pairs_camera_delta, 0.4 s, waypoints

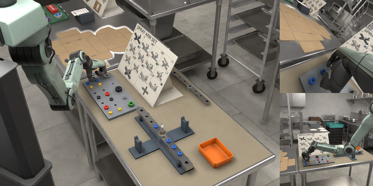R -244 -84 2103, 8 74 66, 54 -59 60, 12, tips 23 35 128, 23 78 130, 8 52 89, -13 48 80. Base. Camera 1265, -4 -78 -62

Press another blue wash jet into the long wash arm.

position x=+0 y=+15 z=+12 rotation rx=+0.2 ry=+0.0 rz=-0.1 grip=-2 thumb thumb_x=+0 thumb_y=+3 thumb_z=+0 index index_x=+1 index_y=-3 index_z=+0 middle middle_x=+0 middle_y=+0 middle_z=+0 ring ring_x=+0 ring_y=+0 ring_z=+0 | base forward=+0 left=+0 turn_left=+0.0
